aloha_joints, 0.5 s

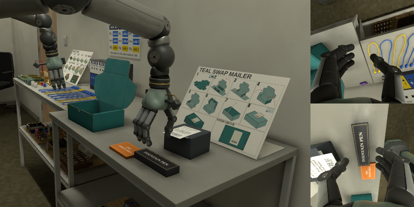R joints 107 55 -120 76 -76 14 -69, 565 -472 94, -1 2 -100, -100 2 1, 67, tips 0 -43 145, 23 42 147, 0 42 147, -23 42 147. L joints 119 51 -126 110 -66 4 36, 546 300 134, 19 0 -98, 34 94 7, 39, tips 0 29 145, 23 -28 147, 0 -27 146, -23 -27 147. Torso joints 752. Base. Camera 82 -1060 367, 61 76 -22, 78 -62 4
[2.085, 0.884, -2.205, 1.920, -1.148, 0.063, 0.630, 0.31, 0.000, 0.029, 0.145, 0.023, -0.028, 0.147, 0.000, -0.027, 0.146, -0.023, -0.027, 0.147, 1.859, 0.968, -2.101, 1.322, -1.323, 0.246, -1.210, 0.53, 0.000, -0.043, 0.145, 0.023, 0.042, 0.147, 0.000, 0.042, 0.147, -0.023, 0.042, 0.147, 0.752, 0.000, 0.000, 0.000]

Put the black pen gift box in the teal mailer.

[2.085, 0.884, -2.205, 1.921, -1.148, 0.063, 0.630, 0.31, 0.000, 0.030, 0.145, 0.023, -0.027, 0.146, 0.000, -0.028, 0.147, -0.023, -0.027, 0.147, 1.800, 0.947, -2.147, 1.302, -1.231, 0.234, -1.221, 0.54, 0.000, -0.044, 0.145, 0.023, 0.042, 0.147, 0.000, 0.042, 0.147, -0.023, 0.042, 0.147, 0.752, 0.000, 0.000, 0.000]
